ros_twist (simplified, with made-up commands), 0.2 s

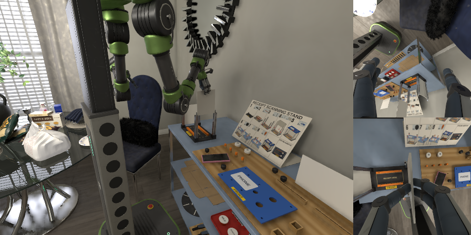R 528 -41 351, 24 -21 -95, -27 -95 14, 0, tips 0 -9 145, 12 7 145, -12 5 146. L 242 562 323, 16 -29 -94, 88 48 0, 126, tips 0 75 145, 12 -74 147, -12 -74 147. Base. Camera -252 -845 582, 53 78 -34, 82 -57 -2

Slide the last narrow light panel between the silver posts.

right_twist: {linear: {x: 0.000, y: 0.000, z: 0.000}, angular: {x: 0.00, y: 0.00, z: 0.00}}
right_gripper: {position: 0.000}
right_thumb: {thumb_x: 0.000, thumb_y: 0.000, thumb_z: 0.000}
right_index: {index_x: 0.000, index_y: 0.000, index_z: 0.000}
right_middle: {middle_x: 0.000, middle_y: 0.000, middle_z: 0.000}
left_twist: {linear: {x: 0.000, y: 0.000, z: 0.000}, angular: {x: 0.00, y: 0.00, z: 0.00}}
left_gripper: {position: 0.126}
left_thumb: {thumb_x: 0.000, thumb_y: 0.000, thumb_z: 0.000}
left_index: {index_x: 0.000, index_y: 0.000, index_z: 0.000}
left_middle: {middle_x: 0.000, middle_y: 0.000, middle_z: 0.000}
cmd_vel: {linear: {x: 0.000, y: 0.000}, angular: {z: 0.00}}
